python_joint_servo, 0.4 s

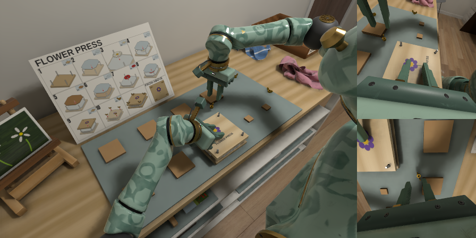R joints 115 32 -98 90 -115 105 -75, 574 -154 79, -1 1 -100, 99 17 -1, 28. L joints 65 29 -56 116 -120 75 -44, 454 -41 64, -3 -80 -59, -100 5 -1, 30. Torso joints 184. Base. Camera 173 319 595, 55 -41 -73, -63 -78 -3
right.servo_j([2.006, 0.557, -1.713, 1.573, -2.004, 1.826, -1.314])
right.gripper.move(0.028)
left.servo_j([1.138, 0.505, -0.976, 2.024, -2.094, 1.305, -0.770])
left.gripper.move(0.030)
torso.move(0.184)
base.move(0.000, 0.000, 0.000)

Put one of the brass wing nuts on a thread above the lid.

right.servo_j([1.987, 0.531, -1.741, 1.537, -1.999, 1.780, -1.493])
left.servo_j([1.138, 0.503, -0.988, 2.020, -2.107, 1.307, -0.770])
